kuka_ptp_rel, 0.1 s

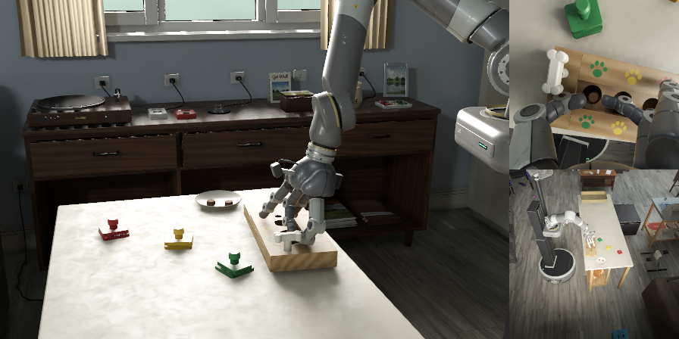R joints 39 51 47 129 87 -32 -10, 532 49 41, 27 8 -96, 30 -95 1, 24, tips 0 -25 158, 30 115 165, 0 22 160, -30 110 168. Torso joints 780. Base. Camera 676 1216 563, -5 -95 -30, -100 5 0

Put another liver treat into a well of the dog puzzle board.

PTP_REL {A1 0.24, A2 -1.77, A3 0.52, A4 0.46, A5 2.36, A6 0.68, A7 -1.80}
GRIP(24.6)
